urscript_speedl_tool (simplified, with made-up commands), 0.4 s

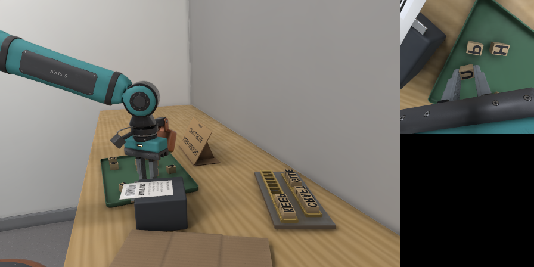R -148 331 722, 0 100 0, -90 0 44, 25. Base. Camera 1191, 0 27 96, 100 2 0

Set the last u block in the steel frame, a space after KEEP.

speedl(in_tool([-0.039, -0.116, -0.099, 0.00, 0.00, -0.15]), a=5)
rq_move(255)
set_base([0.000, 0.000, 0.000])
